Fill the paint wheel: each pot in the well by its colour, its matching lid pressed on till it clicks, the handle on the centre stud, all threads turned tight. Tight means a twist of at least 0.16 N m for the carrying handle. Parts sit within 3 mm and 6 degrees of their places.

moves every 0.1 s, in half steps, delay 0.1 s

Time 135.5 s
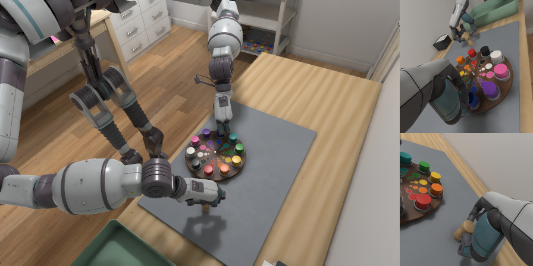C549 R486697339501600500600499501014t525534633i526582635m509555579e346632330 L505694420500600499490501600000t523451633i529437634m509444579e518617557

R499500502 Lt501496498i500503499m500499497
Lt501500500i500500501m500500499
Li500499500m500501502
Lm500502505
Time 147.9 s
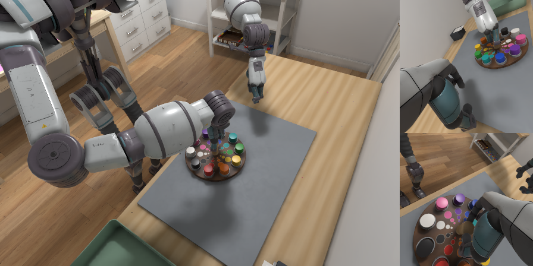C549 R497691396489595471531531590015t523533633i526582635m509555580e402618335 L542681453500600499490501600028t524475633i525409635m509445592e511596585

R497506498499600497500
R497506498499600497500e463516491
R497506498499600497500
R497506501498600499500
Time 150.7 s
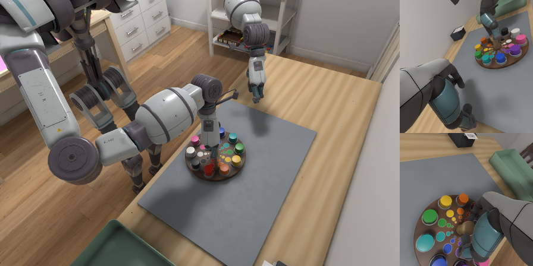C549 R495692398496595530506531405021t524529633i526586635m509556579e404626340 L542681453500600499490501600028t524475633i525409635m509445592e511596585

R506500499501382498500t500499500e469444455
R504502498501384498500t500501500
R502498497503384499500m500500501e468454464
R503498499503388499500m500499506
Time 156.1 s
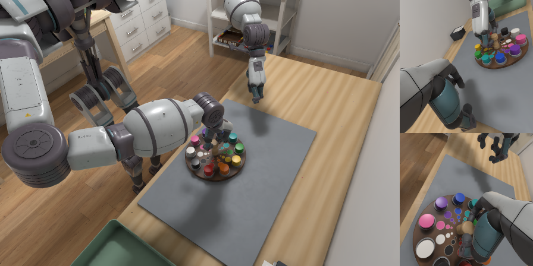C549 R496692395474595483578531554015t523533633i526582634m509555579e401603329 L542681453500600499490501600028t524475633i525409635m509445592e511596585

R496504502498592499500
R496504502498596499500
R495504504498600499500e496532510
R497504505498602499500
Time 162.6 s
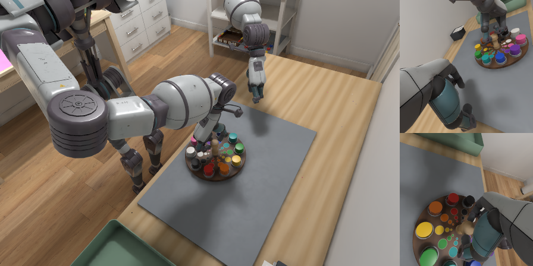C549 R496692398527595514414530459018t524531633i525585635m509554592e424592341 L542681453500600499490501600028t524475633i525409635m509445592e511596585

Rt500501499i500498499
R500502500500512500500t501506498i501493498m500500497
R502502501500550500500t502511496i502489495m500499496e499510502
R503500502500594500500t502512496i502488495m500500496
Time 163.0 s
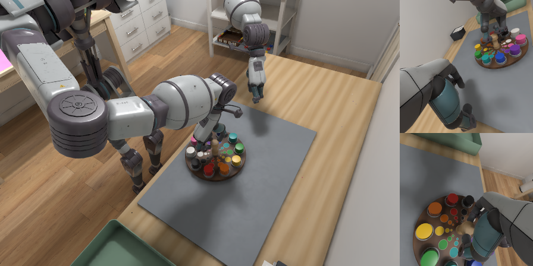C549 R496692398527595513413530462016t523532633i526584635m509554592e424593341 L542681453500600499490501600028t524475633i525409635m509445592e511596585

R503502502500616500500t502514495i502487495m500500496e484530495
R504502500503622499500t502513496m500500496
R504502500503622499500m500500496e468526483
R504502498501622498500m500500496
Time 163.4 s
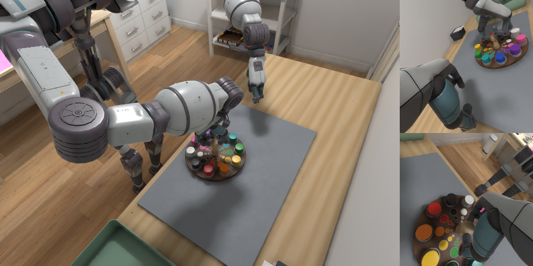C549 R497692398529595490410530531014t523533633i526582634m509554586e422598340 L542681453500600499490501600028t524475633i525409635m509445592e511596585

R504504498500622500500e458516476
R502504497503622499500t503513495m500500496
R502504497501616498500e450508471
R500504496501610498500
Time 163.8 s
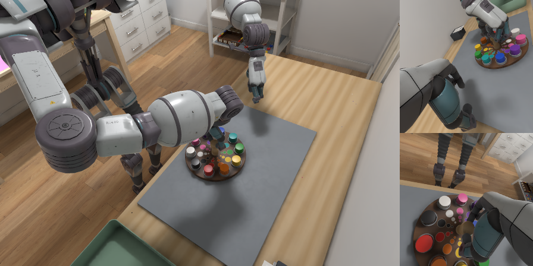C549 R498692397510595471465530589014t523533633i526582634m509554582e414602336 L542681453500600499490501600028t524475633i525409635m509445592e511596585

R500504496501602498500m500502499e455498474
R498504496502598497500
R498504496500594496500
R497504498499594497500e458518483
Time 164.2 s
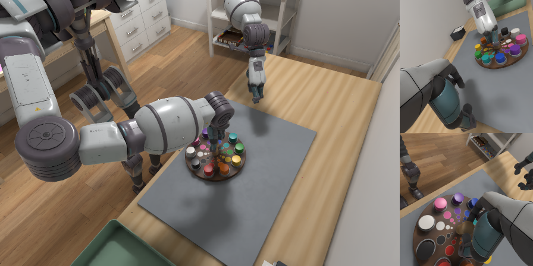C549 R497692396486595473543531585015t524533633i526582634m509556579e404602330 L542681453500600499490501600028t524475633i525409635m509445592e511596585

R497504498501594498500
R497506498501594498500
R496506500498592499500
R497506501498592499500e486520500
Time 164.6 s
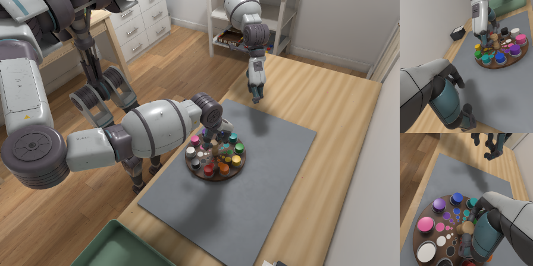C549 R496692395472595488586531540015t524533633i526582634m509556579e398606329 L542681453500600499490501600028t524475633i525409635m509445592e511596585

R496506502498596499500
R496504502498600499500
R496506502497604501500e506534513
R496506502497606501500
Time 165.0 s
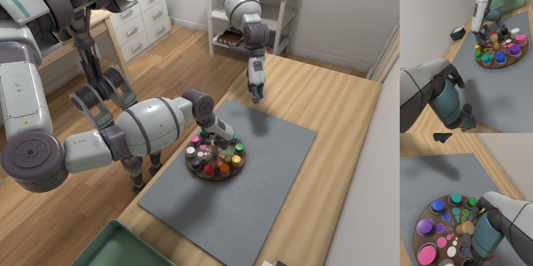C549 R495692396470595506594531485015t523533633i526582634m509556579e396610329 L541681453500600499490501600028t524475633i525409635m509445592e511596584

R497504505497610501500e522540525
R497504505499616502500
R497506505499620502500e535550538
R499504506498622503500
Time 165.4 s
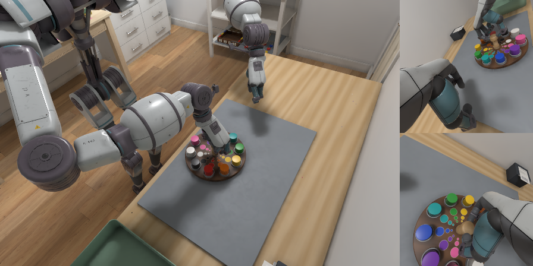C549 R495692397482595526555532423015t523533633i526582634m509556579e398619334 L542681453500600499490501600028t524475633i525409635m509445592e511596585

R499504506496622502500e536558551
R500504507498622503500
R501504506498602503500e526554549
R501504503498558503500
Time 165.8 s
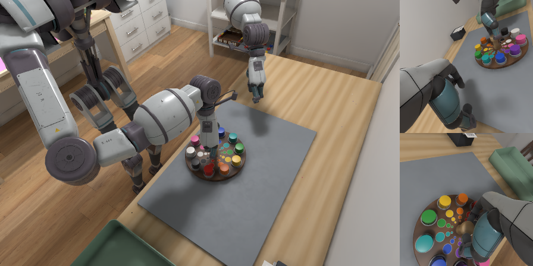C549 R495692398511595530467531411015t523533633i526582634m509556579e405634345 L542681453500600499490501600028t524475633i525409635m509445592e511596585

R502504501499520502500
hold
hold
R502504501499506502500t502508498i501492498e506496501
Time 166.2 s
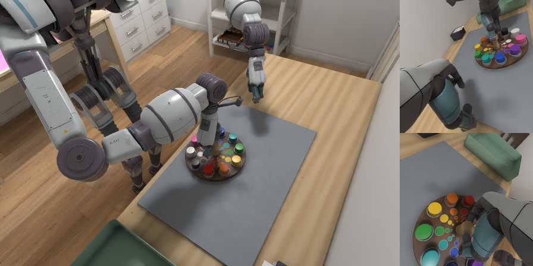C549 R496692398515595527453531417015t524533633i526582634m509556579e406635347 L542681453500600499490501600028t524475633i525409635m509445592e511596585

R502502501500514500500t500501500i500499500e507492500
R502502501502520501500t500499500i500501500e508490498
R500502500502510501500
R501502498500462500500t500499500e501468479
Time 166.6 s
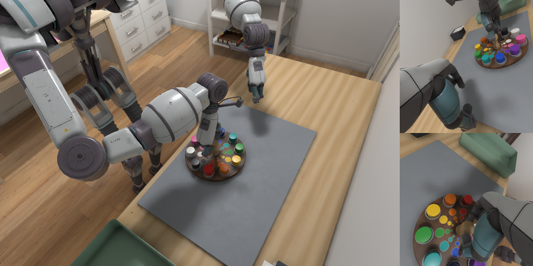C549 R496692398517595525445530423017t523532633i526584635m509556579e408633346 L542681453500600499490501600028t524475633i525409635m509445592e511596585

R502502497500412500500t500499500i500501500
R503500495500384500500t500496500i500502500e483434452
R501500498502380501500
R502498497502388501500
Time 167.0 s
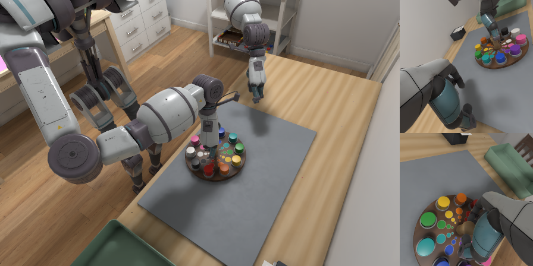C549 R496692398502595530489530405020t523531633i525586635m509556579e406624340 L542681453500600499490501600028t524475633i525409635m509445592e512596585

R501500498503396499500t500500499
R503500499501398498500t500501500m500500501
R504500500501392498500m500499506
R504500500503390499500m500499506e474462474
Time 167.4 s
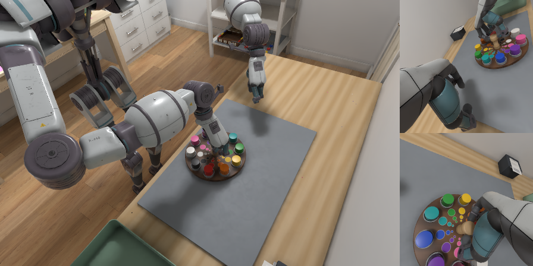C549 R495692397480595523558531425022t523529633i526587635m509556579e401616333 L542681453500600499490501600028t524475633i525409635m509445592e512596585

R504500500503392499500m500499505
R503498499503398499500i500501500m500500504
R502500501503402499500t501500500m500500504e496468488
R503500502503404499500m500500505
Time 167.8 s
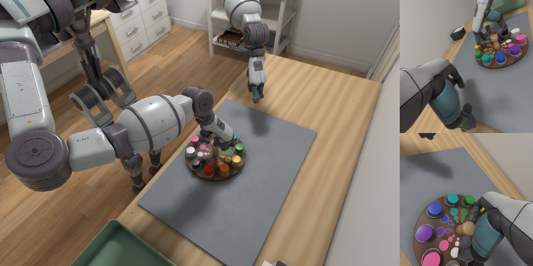C549 R495692396469595503594531487021t523529633i526587635m509554586e397609329 L542681453500600499490501600028t524475633i525409635m509445592e511596585

R504498500503408499500
R502500504503410499500m500500503
R502500504503410499500e520482506
R501500503502410501500
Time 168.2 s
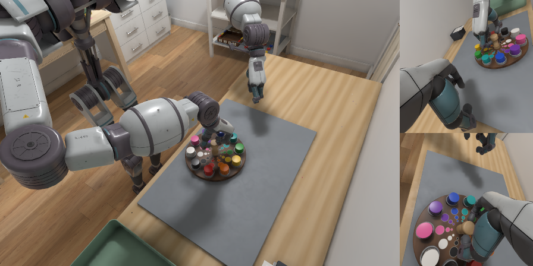C549 R496692396476595482578530555021t524529633i525588635m509554592e400603329 L542681453500600499490501600028t524475633i525409635m509445592e511596585

R502498504502408501500m500500501
R500500504501406503500
R500500504501404503500
R500498504501402503500e543498522
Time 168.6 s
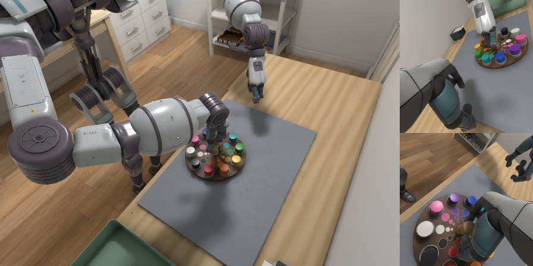C549 R497692396492595471527530591021t524529633i525588635m509554593e407602332 L542681453500600499490501600028t524475633i525409635m509445592e511596585

R499500506501396503500
R497500505499390502500e547492527
R498498503499414502500
R499498502499458502500
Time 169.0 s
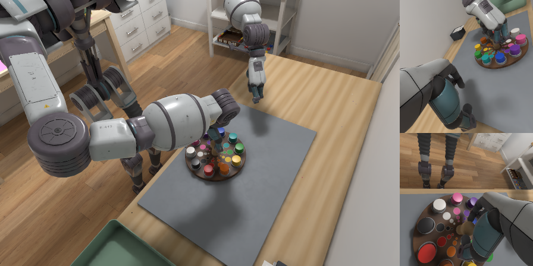C549 R497692396512595473466530589021t524529633i525588635m509554593e413602335 L542681453500600499490501600028t524475633i525409635m509445592e511596585

hold
R498500499499500502500
R501498498
Rt500504500i500497500
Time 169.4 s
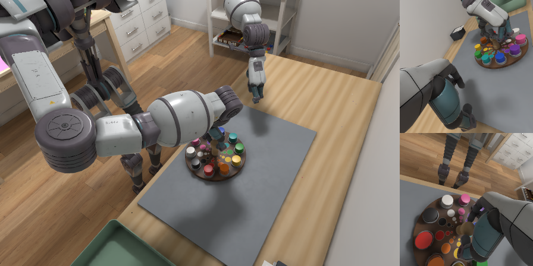C549 R497692397516595475449530581021t524529633i525588635m509554593e415601337 L542681453500600499490501600028t524475633i525409635m509445592e511596585

R502502501500502500500t500505500i500496500
Ri500496500
R500500500500502500500t500498500i500499501
R499500502500504500500t500503499i501496499m500500498
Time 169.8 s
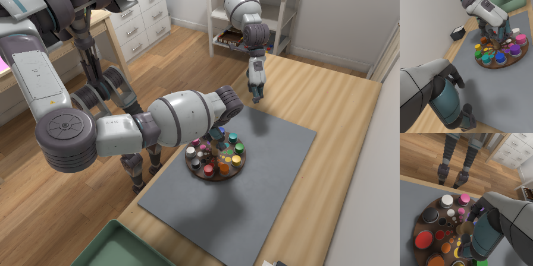C549 R498692397516595475450530581017t524532633i525585635m509554593e415601337 L542681453500600499490501600028t524475633i525409635m509445592e511596585

R500500500500506500500t501509497i502491497m500499496
R501502498500532500500t501513496i502488495
R501502498500574500500m500500496e473502483
R502502497500602500500t501514495i501488495m500500496
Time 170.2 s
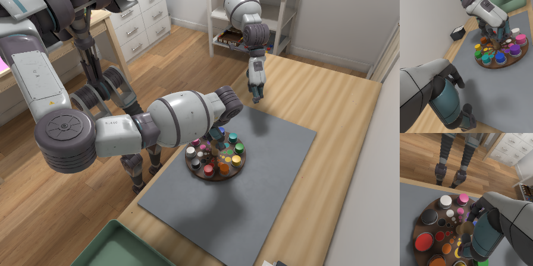C549 R498692397511595472464530588015t524533633i526582634m509554589e413602335 L542681453500600499490501600028t524475633i525409635m509445592e511596585

R502502497501606498500i502488496m500500496
R502502497501602498500m500500496e458500476
R500504496501598498500m500500496
R499504497501596498500e461510483
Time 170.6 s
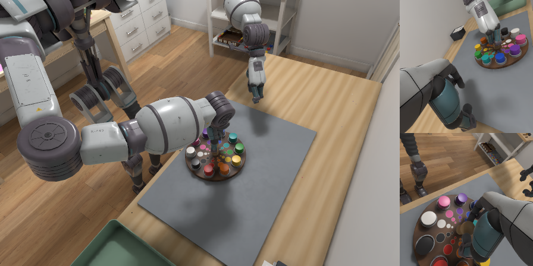C549 R497692396492595471525530592014t523533633i526582634m509554585e407602332 L541681453500600499490501600028t524475633i525409635m509445592e511596585

R499504497499594497500m500500497
R499504497498592499500
R499506497498592499500m500501498
R498506499500594500500
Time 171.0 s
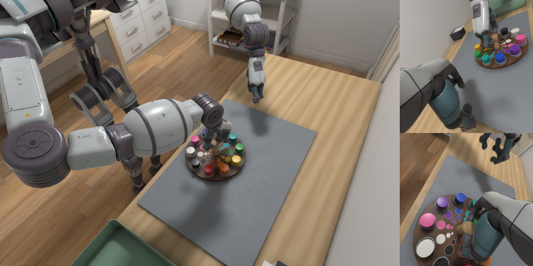C549 R496692396475595482577530556014t523533633i526582635m509554581e400604329 L541681453500600499490501600028t524475633i525409635m509445592e511596585

R498506499498594499500t503513496m500502498
R496506500498596499500e492526505
R496506500498600499500
R497506501499604502500e509534515
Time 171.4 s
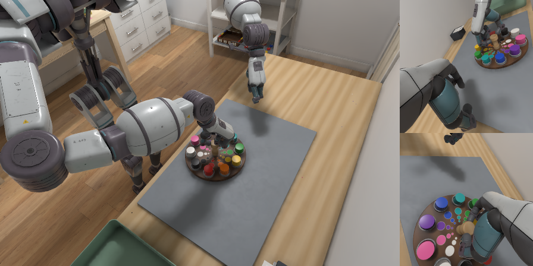C549 R495692396470595505594531487015t523533633i526582635m509556578e396610329 L541681453500600499490501600028t524475633i525409635m509445592e511596585

R496506502499606502500
R496506502497610501500e525542528
R495506504496614502500
R495506504498616503500e534550540
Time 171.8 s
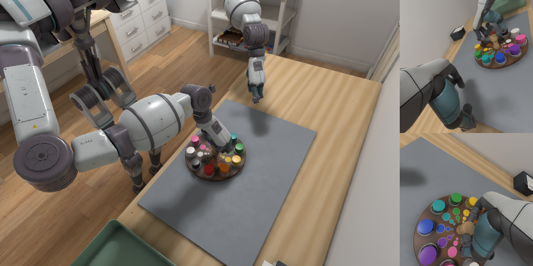C549 R495692397482595525558531425016t524533633i526582635m509556578e399619334 L541681453500600499490501600028t524475633i525409635m509445592e511596585

R497504505498618503500
R497504505498618503500e533558549
R499504506499616502500
R499504506498594503500e524552545
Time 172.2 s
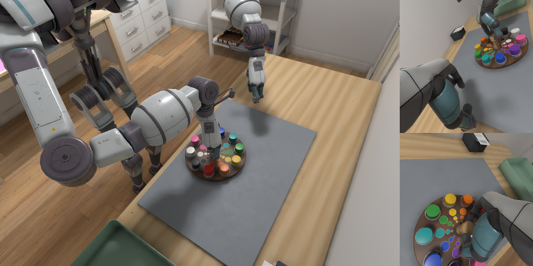C549 R495692398502595531492532405016t524533633i526582635m509556578e404628341 L542681453500600499490501600028t524475633i525409635m509445592e511596585

R498504503498552503500
hold
Rt506513495
hold
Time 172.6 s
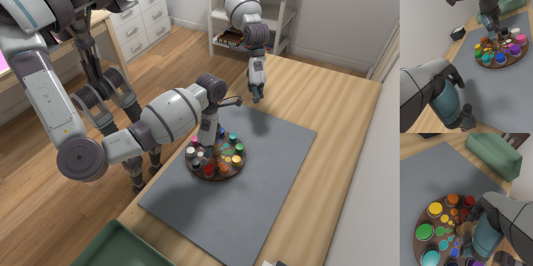C549 R496692398515595527453530417015t521534633i527582635m509556578e406634346 L542681453500600499490501600028t524475633i525409635m509445592e511596585

R499504502502504501500t503507498i500493498
R499504502502508501500t500501500i500499500
R499502502502510501500t500499500i500501500
R499502502502510501500t500499500
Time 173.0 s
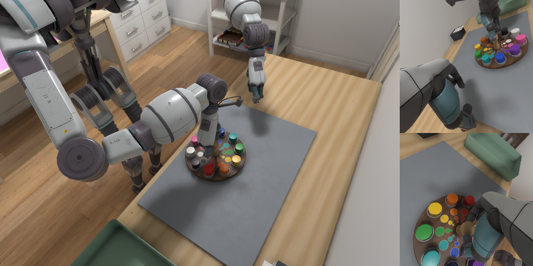C549 R496692398515595527452531418016t521533633i527583635m509556578e406635347 L542681453500600499490501600028t524475633i525409635m509445592e511596585

R499502502500510500500t500499500
R500502500499508502500t500498500i500501500
Rt500495501i499504500
R502498501t502491500i498508500m500499506
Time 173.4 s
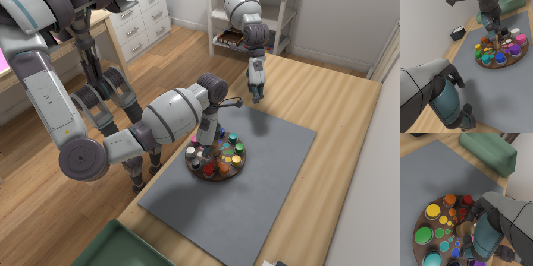C549 R496692398516595525446530421018t521532633i527584635m509556578e407636348 L542681453500600499490501600028t524475633i525409635m509445592e511596585

R500486500500496500500t503493500m500498509e505478489
R500462500500486500500t503497499m500498509e514440471
R493442489500476500500i500501500m500500507e510404450
R478436472500468500500t501501500m500500505e493380432
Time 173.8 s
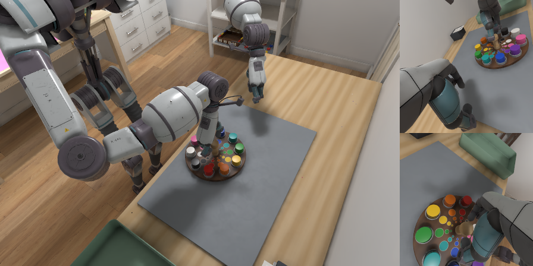C549 R496689398515595526449530419029t523523633i525592635m509554587e408631345 L542681453500600499490501600028t524475633i525409635m509445592e511596585

R457448447502462501500i500499500m500500504e457396426
R442466426502452501500e420426429
R431484414502446501500e393448433
R428492412502444501500e381454437
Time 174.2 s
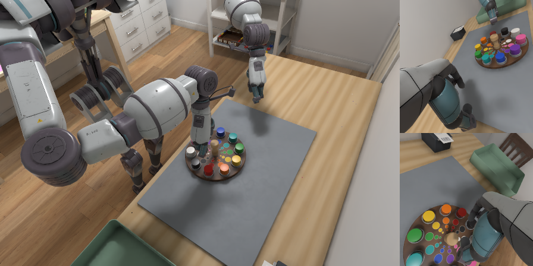C549 R486678387506595529477530407028t524524633i525591635m509554592e395608328 L542681453500600499490501600028t524475633i525409635m509445592e511596585

R429492413502442501500e376456446
R431494414502442501500
R431492414500444500500
R429496413500444500500
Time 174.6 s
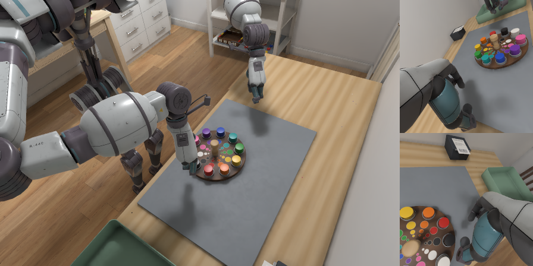C549 R473677371495595531512531406028t524524633i525591635m509554592e375602320 L542681453500600499490501600028t524475633i525409635m509445592e511596585

R428496415500444500500
R429494413500444500500
R430494416502444501500
R430494416503444499500
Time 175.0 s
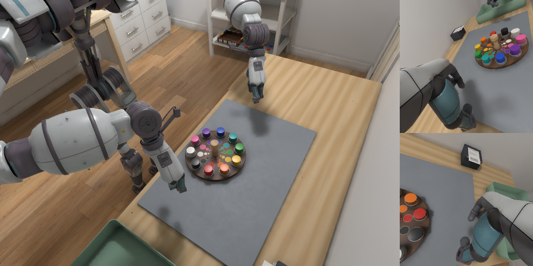C549 R458676353484595526548531418028t524524633i525591635m509554592e349595316 L542681453500600499490501600028t524475633i525409635m509445592e511596585

R436494422501448498500
R444496434500458500500
R462498455500470500500
R483500478
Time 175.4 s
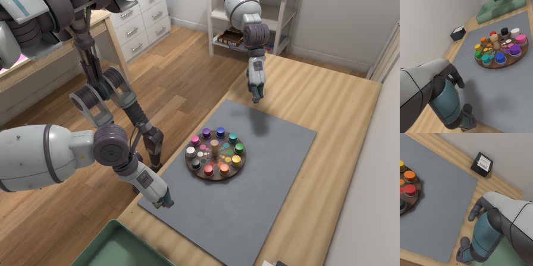C549 R443674336475595518576531443028t524524633i525591635m509554592e325588319 L541681453500600499490501600028t524475633i525409635m509445592e511596585

R497500493500496500500
hold
hold
hold
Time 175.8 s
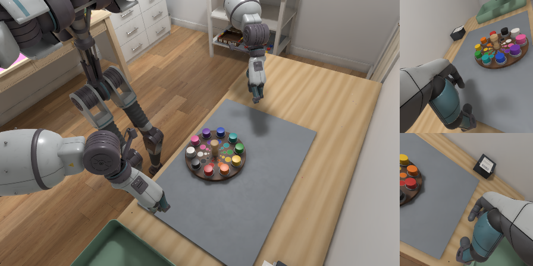C549 R442674334475595518578531446028t524524633i525591635m509554592e324588319 L542681453500600499490501600028t524475633i525409635m509445592e511596585

hold
hold
hold
hold
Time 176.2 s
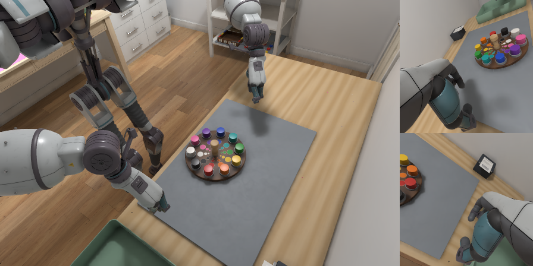C549 R441674334475595518578531446028t524524633i525591635m509554592e324588319 L542681453500600499490501600028t524475633i525409635m509445592e511596585

hold
hold
hold
hold
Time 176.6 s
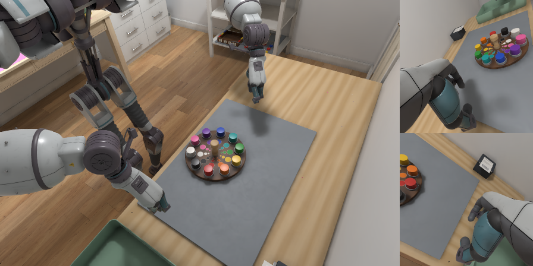C549 R442674334475595518578531446028t524524633i525591635m509554592e324588319 L542681453500600499490501600028t524475633i525409635m509445592e511596585

done
